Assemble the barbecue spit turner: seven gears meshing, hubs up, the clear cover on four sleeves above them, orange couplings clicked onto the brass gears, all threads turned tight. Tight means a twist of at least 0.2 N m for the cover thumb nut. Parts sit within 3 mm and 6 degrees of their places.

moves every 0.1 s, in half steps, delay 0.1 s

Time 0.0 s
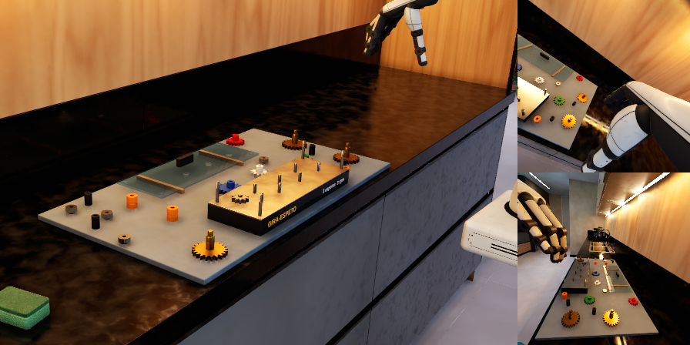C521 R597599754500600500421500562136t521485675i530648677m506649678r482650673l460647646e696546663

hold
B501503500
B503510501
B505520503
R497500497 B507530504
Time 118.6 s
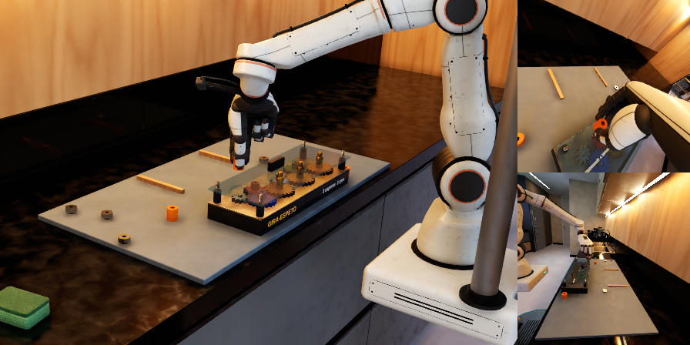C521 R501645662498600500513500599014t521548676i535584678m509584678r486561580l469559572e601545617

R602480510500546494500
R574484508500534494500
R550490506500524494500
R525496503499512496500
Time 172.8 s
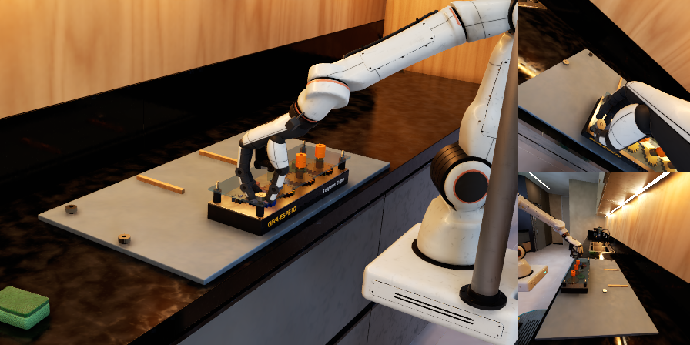C521 R508653629502600501415501552019t522547676i534588678m509586678r486557594l470555585e632547616

R500498500499566503500t501515496i499493498r500500496
R498498501500580500500t502515496i499492498m499492497r500500496l501501496
R496498501500592500500i499491498m499492497r500500496
R496498501502600499500r500500496l501501497
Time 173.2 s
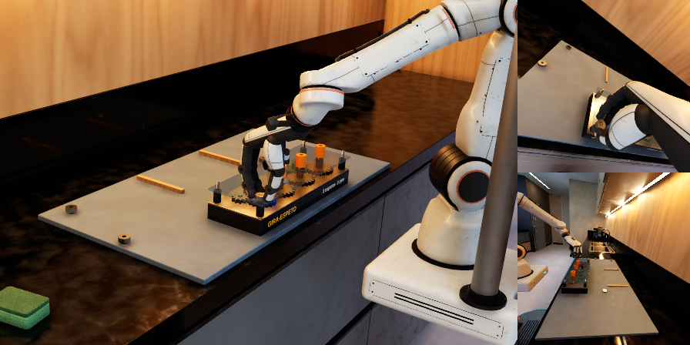C521 R508653628500600500450500586016t521548676i534587678m509585677r486557588l470557580e619545617

R496498501501608497500t502516495r499501496l500501497
R496498501499612498500t502516495i499493498r499501496l500501497
R497498503499612498500t502514496i499494498m500495498r500501496l500501497
R497498503499612496500t502513496i499495498r500501496l500501497
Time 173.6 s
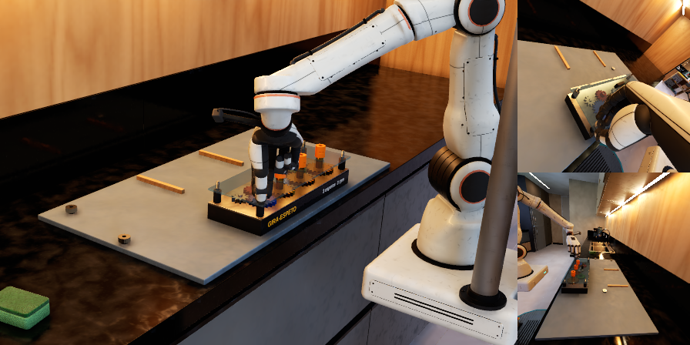C521 R507653628499600500528500596016t521548676i534586678m508584677r486558584l470558576e594547612

R498498505499612496500t502512496m500496498l500501497
R500498504499612498500r499502498
R500498504499614498500
R502498506497612499500t503515496i499494498m500494498r499502499
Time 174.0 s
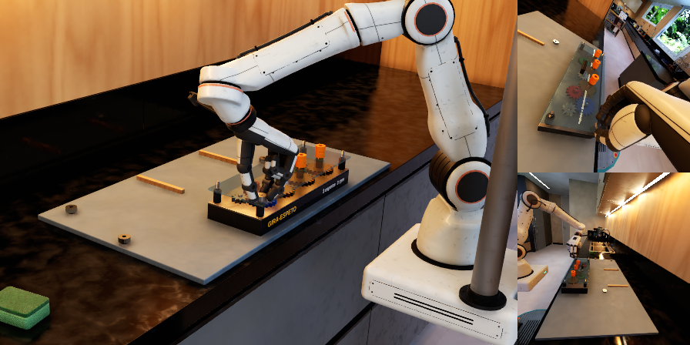C521 R507653629500600501590500544017t520548676i534586678m508585677r486559580l469559573e575553615

R502498506498612501500t503516496i498493498r500502499
R504496505498610501500
R504496505498596501500t501507498i499497499m500497499r500500499
R504498505496572501500t500499500i501500500m500500499r500499500
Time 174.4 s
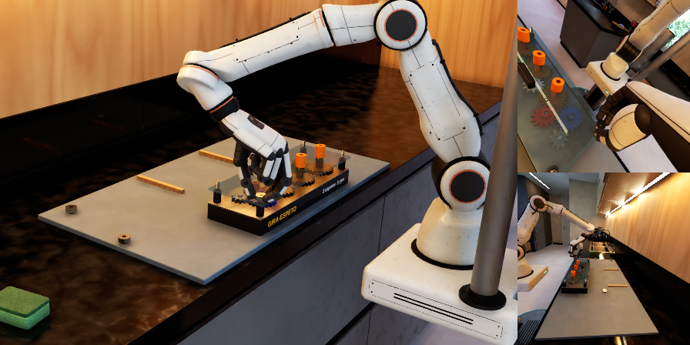C521 R507653629501600501593500464016t520548676i533587678m508585678r486561579l469559572e571555622

R503496503497544503500i501501500m500501500
Rt501498500i500502500m500502500
Rt501498500i500503500m500502500
Rt500496500i500503500m500503500
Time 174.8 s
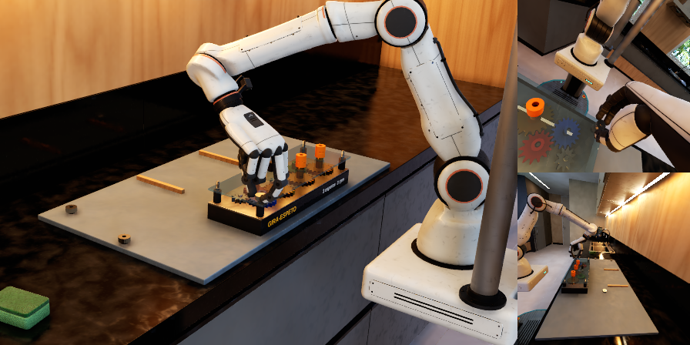C521 R507653629500600500580500440021t520546676i534588678m508588678r486560580l469559572e573554624

R503498501500500500500t500497500i500502500
Rm500502500r500499502l500499502
R503500501499486498500t501499500m500502500r500500505l500498505
R503500501497466499500t501499500r500499505l500498504
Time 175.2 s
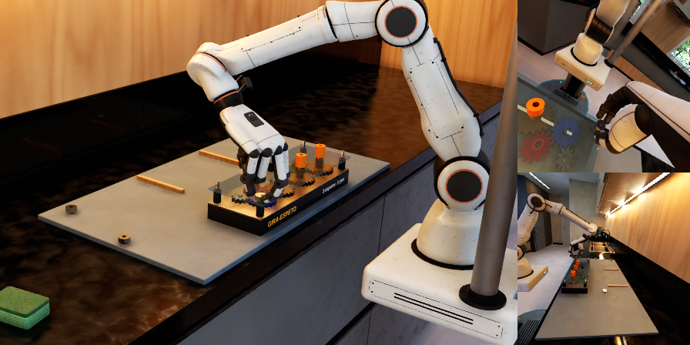C521 R507653630500600500581500441026t520543676i534591678m508590678r486559581l469559573e572555624

R502500499499438496500i500501500r500498510l501498507
R501500497500408496500l501500505
R500500496500392494500t500499500r500499507l500500504
R500498496502390495500l500500502
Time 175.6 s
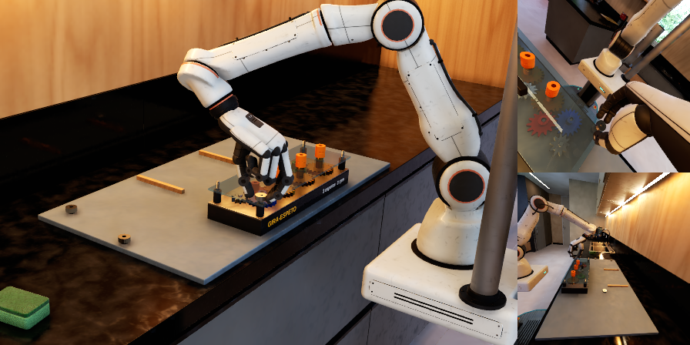C521 R507653629502600499600498491028t521542676i534592678m508592678r486557591l469557581e569556618

R500498496503388497500r500500502l500500502
R503498497504388499500l501500502
R506498498504388499500l501500502
R506498498503390501500l501499501
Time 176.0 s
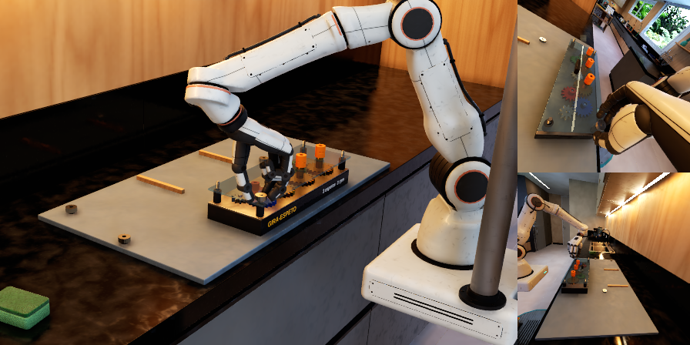C521 R507653629504600502573496568029t521541676i534592678m508592678r486557594l469557583e581550611

R506498498503388501500
R506496498503388501500l500499501
R506496500501392502500
R506498500501394502500
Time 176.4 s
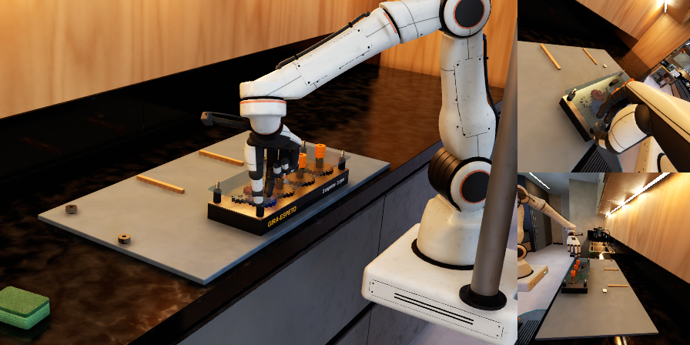C521 R507653629501600505499495600029t521541676i534592678m508592678r486557594l470556584e606545614

R507498502501400502500t500504500i500496500m501495500
R506498500499406503500
R507496502499412503500t500504500i500495500m500495500
R505496502500428504500t500504500i500495500m500495500
